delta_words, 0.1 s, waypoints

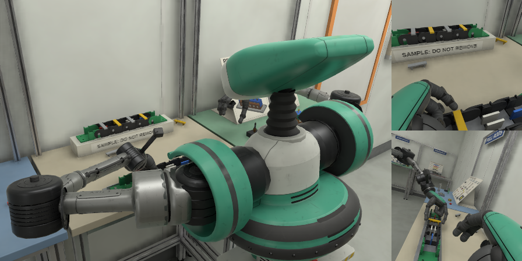R 153 535 1182, -29 80 -53, -84 -47 -26, 69, tips 15 5 125, 23 89 125, 6 89 126, -10 40 66, -22 39 59. L -110 642 972, 49 80 35, 57 1 -82, 40, tips 15 -10 125, 15 -85 125, 7 -44 64, -10 -43 57, -22 -41 52. Base. Camera 1562, 2 45 89, 100 -4 0

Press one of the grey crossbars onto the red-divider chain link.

R right 0 tipaway 0 open 1t500500500i500500500m500499500r500500500l500500500 L tipleft 1 open 6t500505500i500496500m500501506r500500502l500500502 B500500500
